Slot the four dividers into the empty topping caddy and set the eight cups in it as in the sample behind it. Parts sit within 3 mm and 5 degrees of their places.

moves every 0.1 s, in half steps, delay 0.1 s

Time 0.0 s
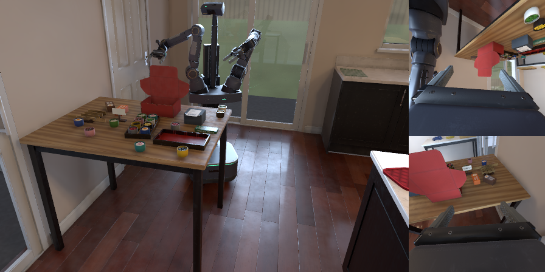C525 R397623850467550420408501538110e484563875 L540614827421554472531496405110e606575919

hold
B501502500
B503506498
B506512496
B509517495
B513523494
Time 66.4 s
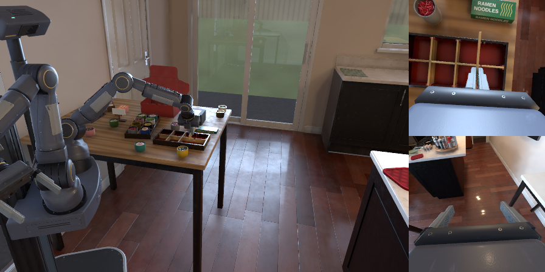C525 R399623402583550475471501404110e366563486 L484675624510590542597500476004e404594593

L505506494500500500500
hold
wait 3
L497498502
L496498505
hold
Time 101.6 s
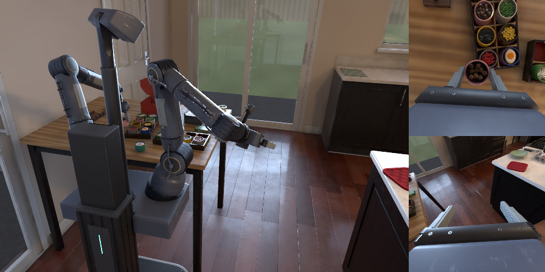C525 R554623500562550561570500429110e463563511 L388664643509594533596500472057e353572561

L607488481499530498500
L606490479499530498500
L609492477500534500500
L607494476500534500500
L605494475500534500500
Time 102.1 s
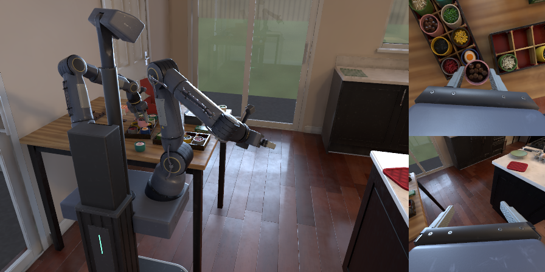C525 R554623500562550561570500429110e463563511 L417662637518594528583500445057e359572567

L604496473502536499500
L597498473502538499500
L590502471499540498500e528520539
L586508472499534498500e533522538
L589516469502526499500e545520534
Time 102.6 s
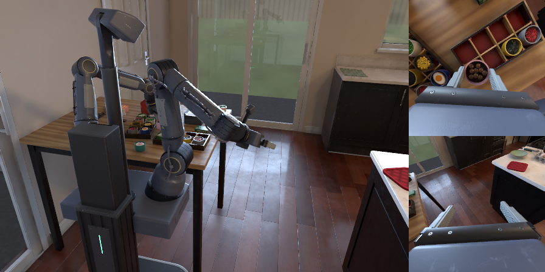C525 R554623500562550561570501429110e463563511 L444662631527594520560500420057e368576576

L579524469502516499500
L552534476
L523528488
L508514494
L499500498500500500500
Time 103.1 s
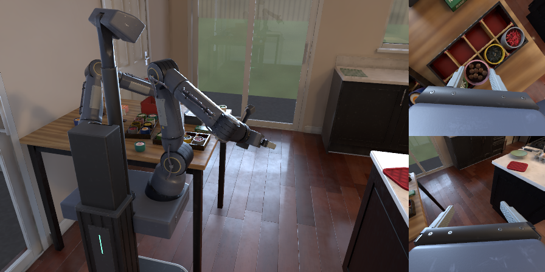C525 R554623500562550561570501429110e463563511 L459669626529594518552500414057e379580583

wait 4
L496498498
hold
hold
hold
L499516498
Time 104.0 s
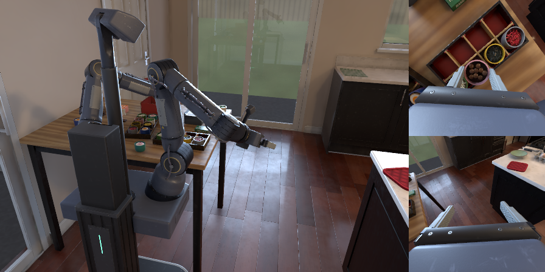C525 R554623500562550561570501429110e463563511 L459669626529594518551500414057e379580583

L497534500
L499546498
L499546498
L499534498
L498520497500500500510
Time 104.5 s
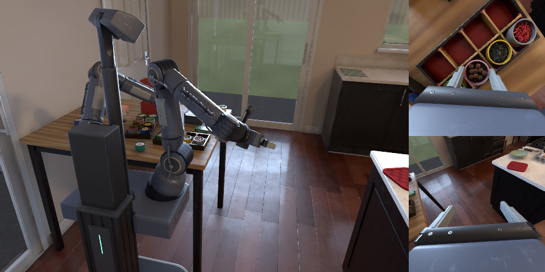C525 R554623500562550561570501429110e463563511 L459679626529594517551500414057e381583586

L498508497
hold
hold
hold
hold
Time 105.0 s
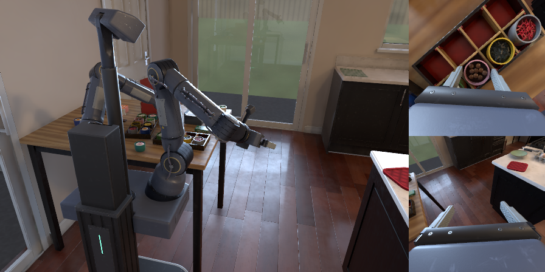C525 R554623500562550561570501429110e463563511 L459681625529594518551500414067e382584587

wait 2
L497480500
L490464503500500500509
L465462513
L438470523502498499500
L414478531502490499500
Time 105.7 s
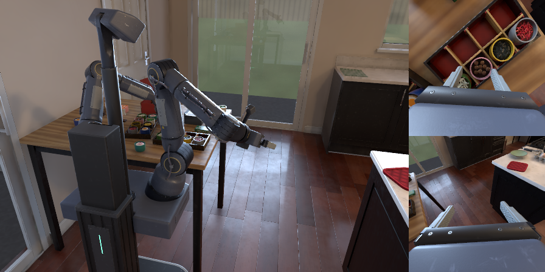C525 R554623500562550561570501429110e463563511 L454675628529594518552500414067e378582585

L402486535502482499500
L397490539500472497500
L398492537500466497500
L398494537502464499500
L398496537502466499500
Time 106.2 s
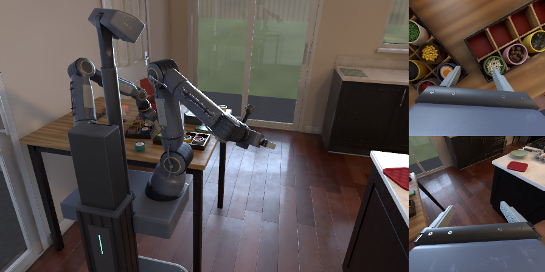C525 R554623500562550561570501429110e463563511 L427672638526593525570500428076e364578578

L398496537502468499500
L397496539502468499500
L400498536501468502500
L398498537501470502500
L397498539503472500500
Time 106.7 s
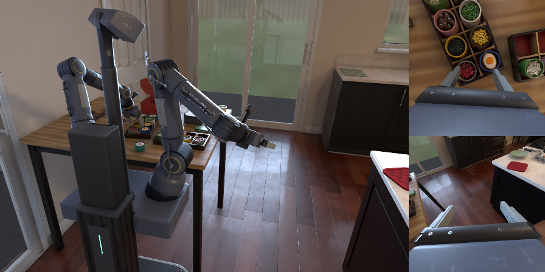C525 R554623500562550561570500429110e463563511 L403671647519593532587500450076e356576572

L395496540503470498500
L398498537502470499500
L397498539503472500500
L398500537503472500500
L398498537503470500500
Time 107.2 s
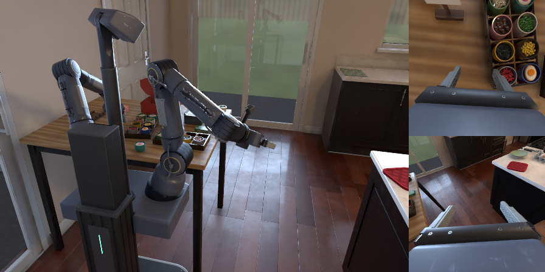C525 R554623500562550561570500429110e463563511 L375671657510592538597500475076e350577570

L398498537501470502500e481516514
L398498537503472500500
L397500539503470500500
L400500536503470500500
L398500537503466500500
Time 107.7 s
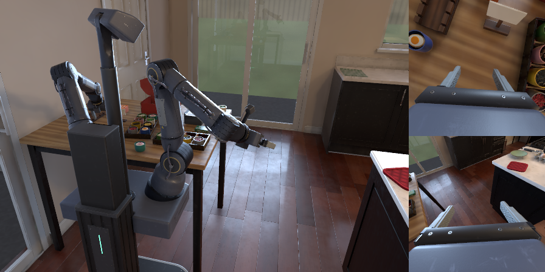C525 R554623500562550561570500429110e463563511 L347671668499591541600500503076e346581574

L398500537503466500500
L398500537503464500500
L400500536504464502500
L401504538504470502500
L407506536501478502500
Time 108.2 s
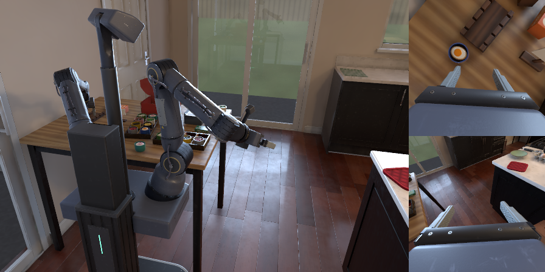C525 R554623500562550561570500429110e463563511 L316672679484590540593500537076e343590583

L423510527501488502500
L446512518
L473508507
L493502500500500500500
hold
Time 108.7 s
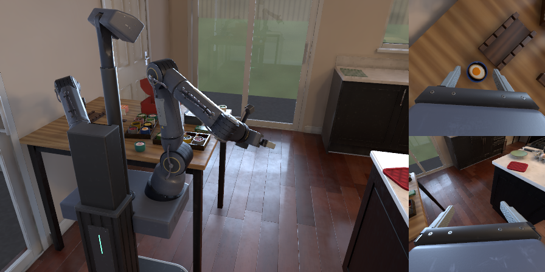C525 R553623500562550561570500429110e463563511 L301675685481590539590500544076e338601591

hold
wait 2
L503496498
hold
L503496498
hold
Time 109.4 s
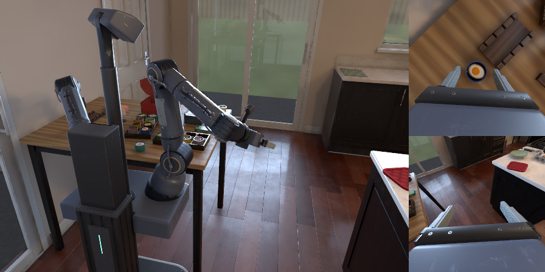C525 R553623500562550561570500429110e463563511 L302675685481590539590500544076e338601591

hold
hold
L500514497
L500532497
L500538497
L499532498501500502477
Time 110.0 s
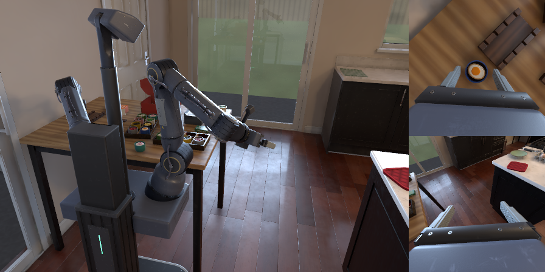C525 R553623500562550561570500429110e463563511 L302679685481590539590500544076e338602591

L499516498
L500506497
hold
hold
hold
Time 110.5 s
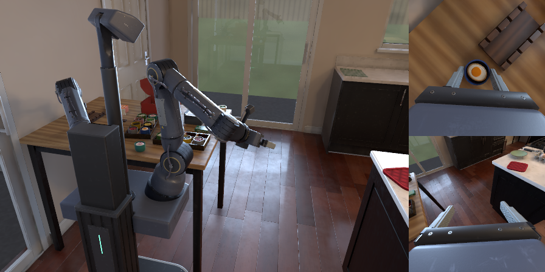C525 R553623500562550561570500429110e463563511 L301683685480590539590500544057e338603592

hold
hold
L502496499500500500495
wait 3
L506480495500506500500
L517462493500514500500
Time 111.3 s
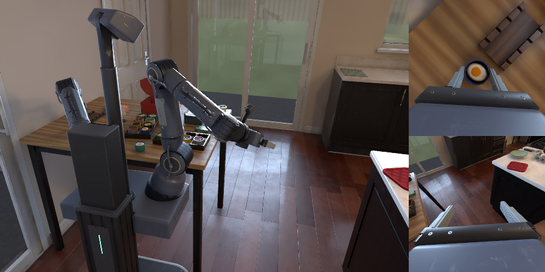C525 R553623500562550561570500429110e463563511 L302683685480590539590500544057e338603592

L545454484500522500500
L575456477500528500500
L593464474500526500500
L603470471500524500500
L603476471500522500500
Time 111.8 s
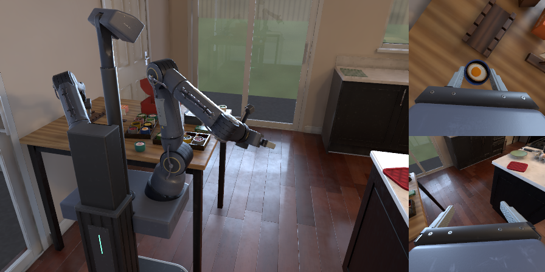C525 R553623500562550561570500429110e463563511 L313674681487590542596501528057e340593585

L603480471499520498500
L602484470499516498500
L605484470500516500500
L605486470500516500500e519476479
L603488471499516498500
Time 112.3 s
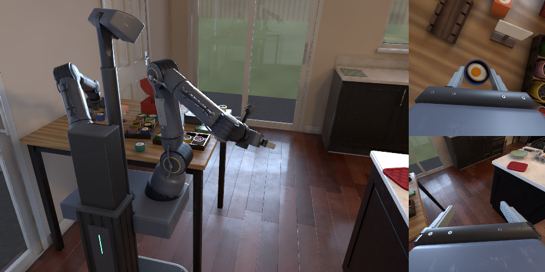C525 R554623500562550561570500429110e463563511 L344669674496590543600501508057e347582577

L603490471499514498500
L605488470502514499500
L606490469502514499500
L606490469500514500500
L603492471500514500500
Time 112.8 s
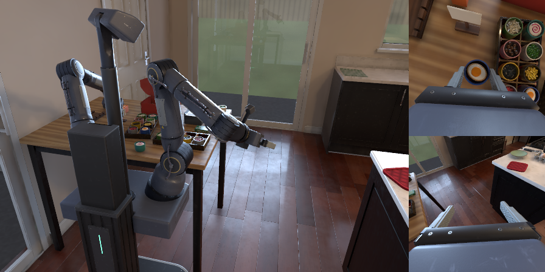C525 R554623500562550561570500429110e463563511 L373666666503590544600500494057e354577573

L603494471500514500500
L605494470500514500500
L605494470500514500500
L605494470499514498500
L603496471499514498500
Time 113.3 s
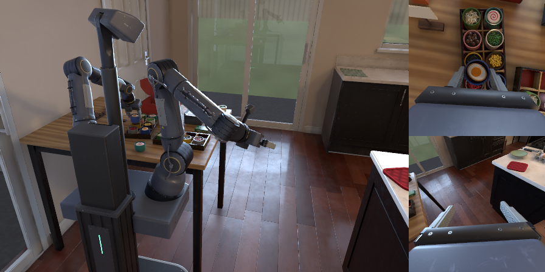C525 R554623500562550561570500429110e463563511 L398665660507590543598501483057e363575574

L603494471500514500500
L607496471500514500500
L605496470502514499500
L603498471502514499500
L601498473500514500500
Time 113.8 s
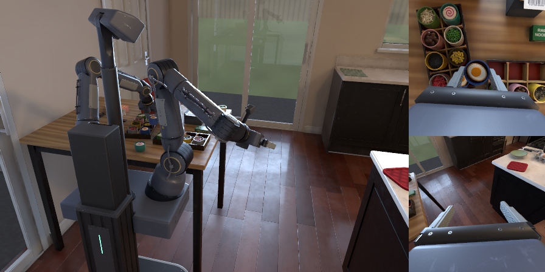C525 R554623500562550561570500429110e463563511 L430664652513590541595500469057e374576577

L602498470500514500500e547514517
L602498470500516500500
L603500471502516499500
L603502471500516497500
L602502470499518498500
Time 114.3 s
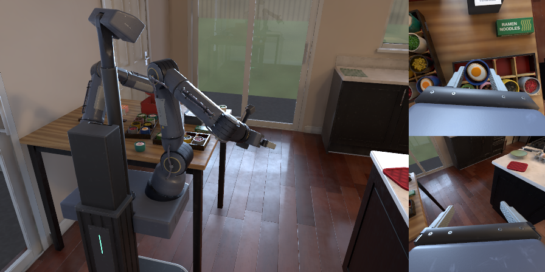C525 R554623500562550561570500429110e463563511 L458665645519590539590501456057e389580581

L603502471500520500500
L601504473502520499500
L602506470502524499500
L594510473502526499500
L572512479500522500500
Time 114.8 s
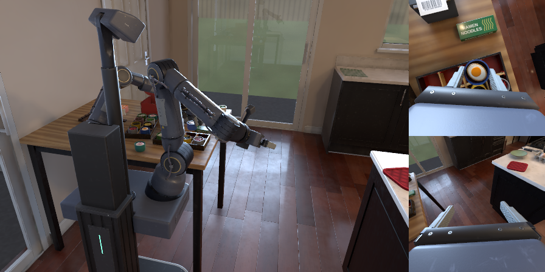C525 R554623500562550561570501429110e463563511 L484666638525590535581500442057e405587584

L548514484500516500500
L524508489
hold
L497496500
hold
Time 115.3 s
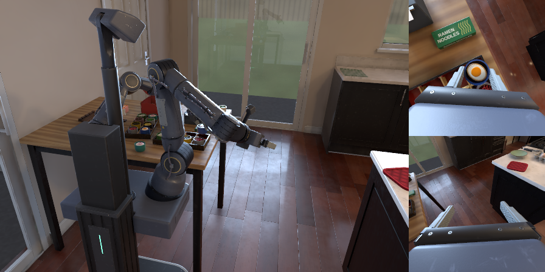C525 R554623500562550561570501429110e463563511 L499669634530590531572501430057e413593585

hold
hold
L494498499
hold
hold
L497498500
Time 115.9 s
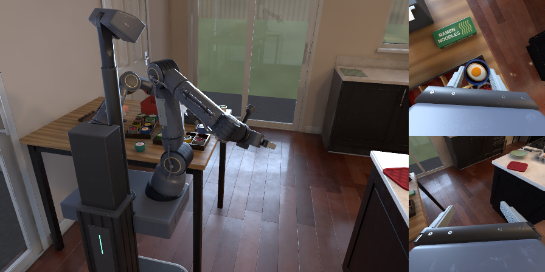C525 R554623500562550561570501429110e463563511 L498669635530590531572500431057e412593585

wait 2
L498514497
L496532495
L496544498500502497500
L496546498
L496534498500500500500
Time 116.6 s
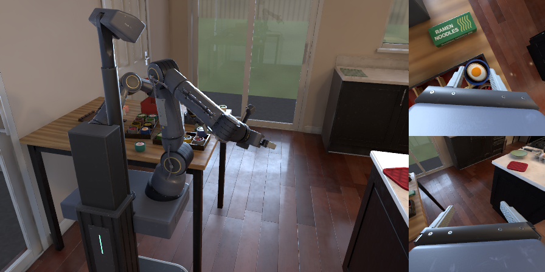C525 R554623500562550561570501429110e463563511 L498674634530590531572500431057e413595586

L498522497500500500510
L499508498
hold
hold
hold
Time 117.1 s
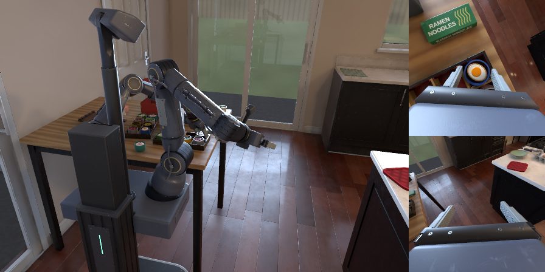C525 R554623500562550561570501429110e463563511 L498681634531590531571500430067e414596587

hold
L496480498500496500500
L489462498498490501509
L459454498498482504500
L424460501498474504500e457458485
L404464501497476502500
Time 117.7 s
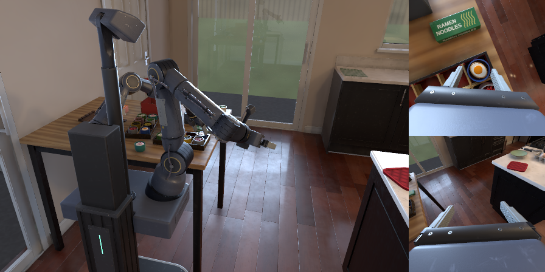C525 R554623500562550561570501429110e463563511 L496676634529590532575500434067e412592585

L394468501497480502500
L391468501497482502500
L392470498497486502500
L388470500497486502500
L390472499497488502500
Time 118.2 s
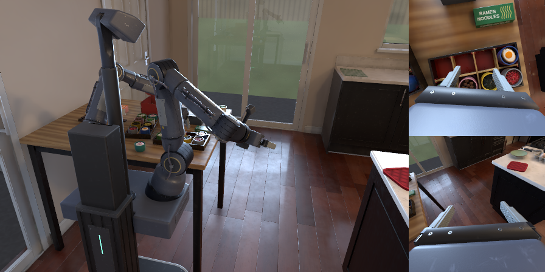C525 R554623500562550561570501429110e463563511 L467667635519592535587500451076e393580579

L393472499498488501500
L390472499498488501500
L392474498497488502500
L390476499497488502500
L387476499498488501500
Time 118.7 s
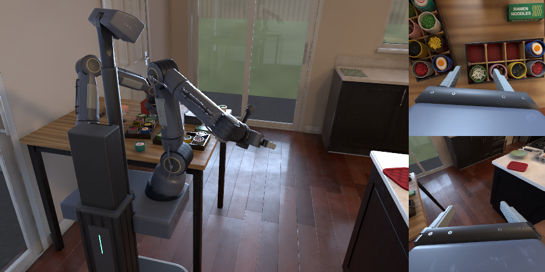C525 R554623500562550561570501429110e463563511 L438659634514593534592500461076e374572570

L392478498497488500500
L392480498496486501500
L397484499497484502500
L417494499498488501500
L446502498498492501500
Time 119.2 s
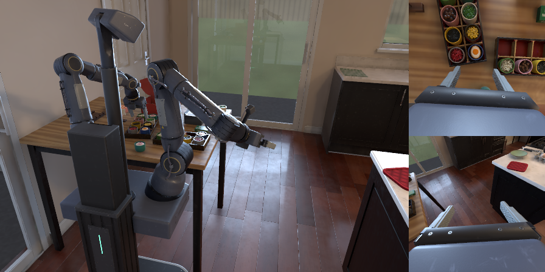C525 R554623500562550561570501429110e463563511 L408654634510594534596500473076e358569557

L472504499
hold
hold
hold
hold
hold
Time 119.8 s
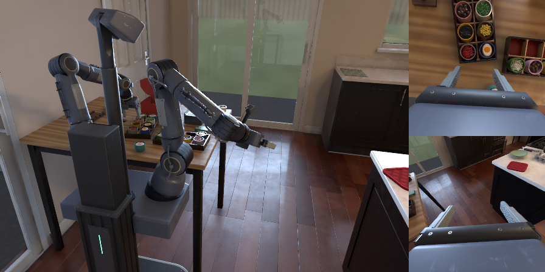C525 R554623500562550561570500429110e463563511 L401655634508594533597500477076e356569555

L502500499
hold
hold
L500498500
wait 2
B498496503
B496490508
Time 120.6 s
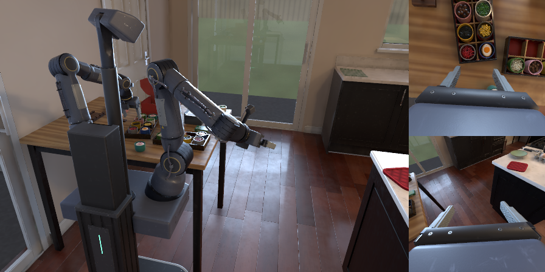C525 R554623500562550561570500429110e463563511 L401655634508594533597500477076e356569555

L502498496 B493482515
B490475521
B487468526
B485461532
B483455537
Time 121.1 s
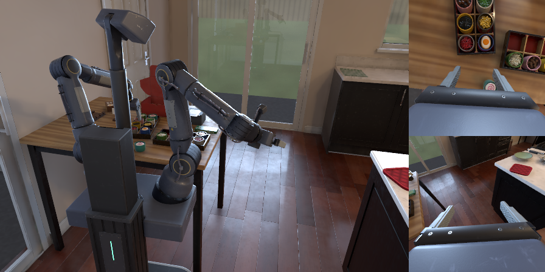C525 R565623502557550565575500434110e472563507 L403655624506594534599500484076e362569544

B481450541
B480446544
B479442548
B477439550
B476435553
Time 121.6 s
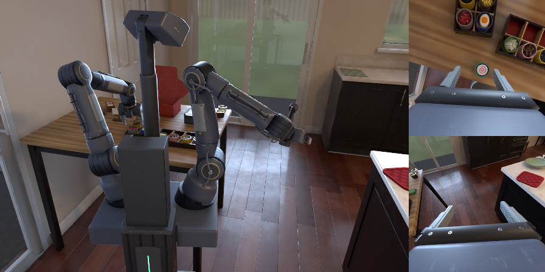C525 R590623509546550574585500447110e497563500 L410655603500594534600500500076e382569519

B476434553
B476433555
B476434554
B476434554
B476435554
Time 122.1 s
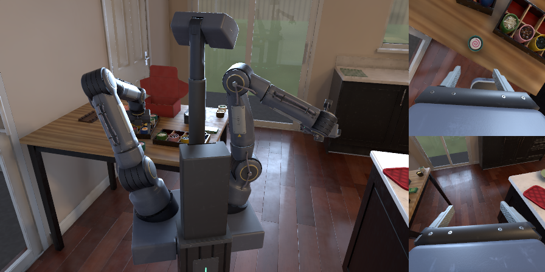C525 R619623524530550582594500466110e529563496 L423655579493594534598500521076e413569491

B478438551
B479441548
B480446543
B481450541
B483456537
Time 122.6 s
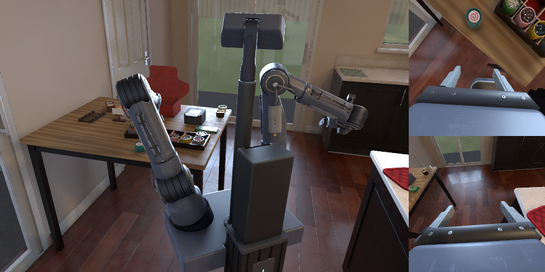C525 R642623542514550586599501484110e559563498 L439655561487594532592500538076e446569472

B485462531
B487468526
B490475521
B493482515
B496489509
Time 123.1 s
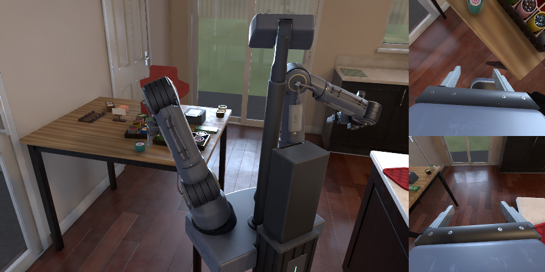C525 R652623553506550587600501493110e577563502 L449654552484594530588500547076e467569463

hold
B502496502
B505491505
B508485508
B510479511
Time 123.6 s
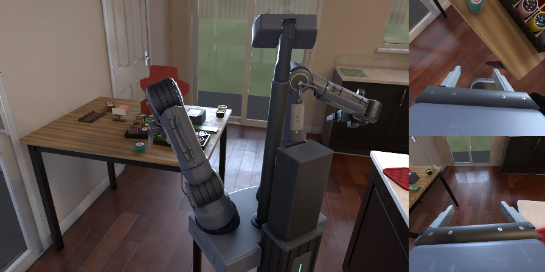C525 R654623558504550587600500496110e580563505 L451655552483594530587500549076e471569463

B513473514
B516468517
B519464519
B522460521
B524455524
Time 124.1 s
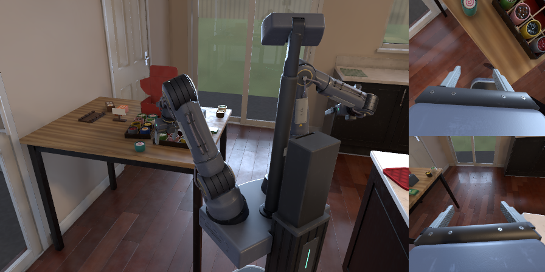C525 R659623580498550587600500502110e587563520 L456655562481594529584500554076e481569473

B526450526
B527447527
B530443530
B532441532
B533439532
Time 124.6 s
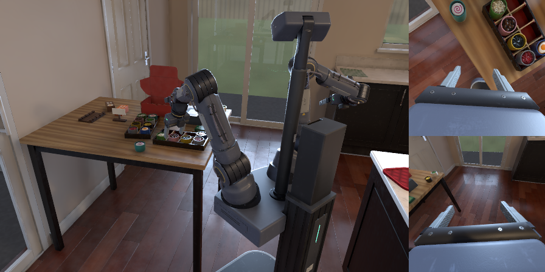C525 R663623613490550586599500511110e598563550 L464655576479594527579500562076e498569492

B534437533
B534435534
B534437534
B534437534
B534436534
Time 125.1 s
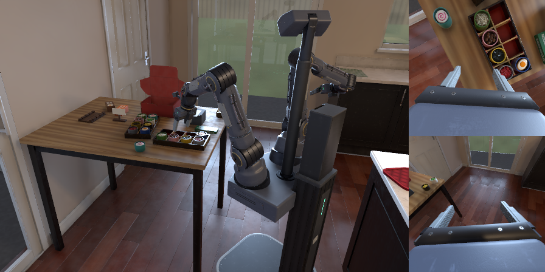C525 R664623664478550584597501525110e608563588 L471655600475594524569500572076e515569518

B534436534
B533438532
B533439532
B531442531
B529444530
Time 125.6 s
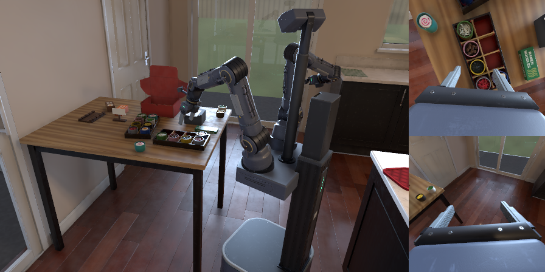C525 R659623709468550581593501536110e612563627 L476655622472594520560500580076e529569546

B527448527
B526452525
B523456523
B521460521
B518465519
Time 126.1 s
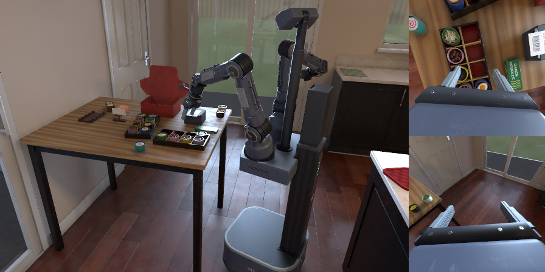C525 R651623744460550577589501545110e613563659 L477655639471594518552500586076e538569570

B516470516
B513475513
B510480510
B507485508
B504492505
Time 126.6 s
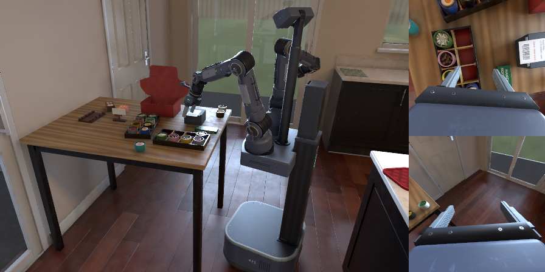C525 R645623761457550575587501550110e611563677 L477655648470594516547500588076e542569584

hold
hold
hold
hold
L484502489500494500500
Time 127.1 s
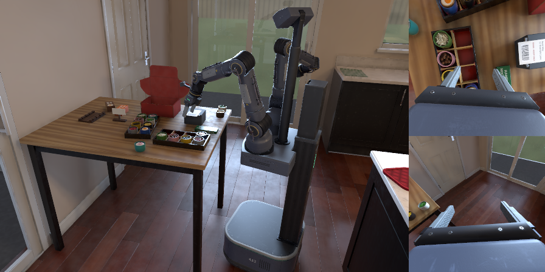C525 R644623763456550575586500550110e611563679 L477655649470594516547500589076e542569585

L465504473500486500500
L442512458501484502500
L425520446501486502500
L419524440501488502500
L417524437500488500500
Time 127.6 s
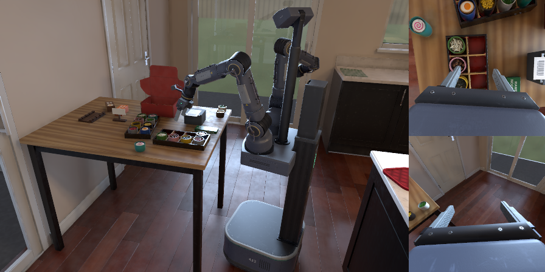C525 R644623763456550575586501550110e611563679 L463658639468594513536500593076e538570587

L417524442498490501500
L417524442500490503500
L415522438501490502500
L418520439501490502500
L415522438500490503500
